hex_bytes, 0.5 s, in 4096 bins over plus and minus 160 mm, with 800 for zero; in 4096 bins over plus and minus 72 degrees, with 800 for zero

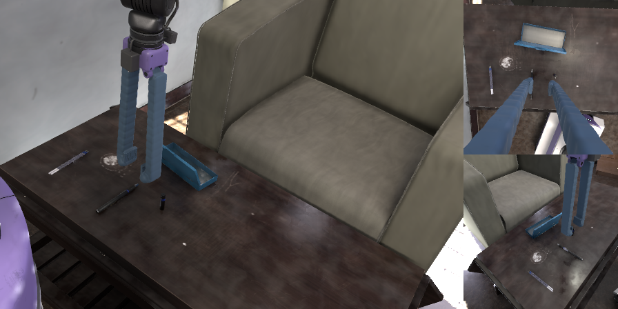R -106 725 846, -1 100 -1, 77 1 -63, 50. Camera 856, 10 62 78, 99 -15 0

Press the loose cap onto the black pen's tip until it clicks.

932A639A58048017AAC38
